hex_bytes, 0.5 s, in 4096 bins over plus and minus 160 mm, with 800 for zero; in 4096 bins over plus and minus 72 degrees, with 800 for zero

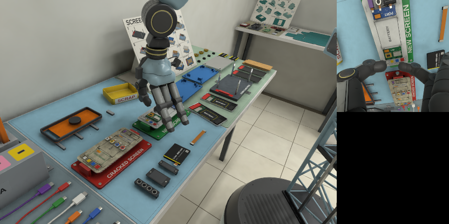R -13 409 621, 0 100 0, 65 0 -76, 24, tips 0 -26 158, 30 120 161, 0 22 160, -30 122 159. Camera 1285, 5 56 83, 100 -10 0

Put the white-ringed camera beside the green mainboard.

6AC8227F17E57EBC76F6080081F7F98007F080F8007AF7E28007ED808
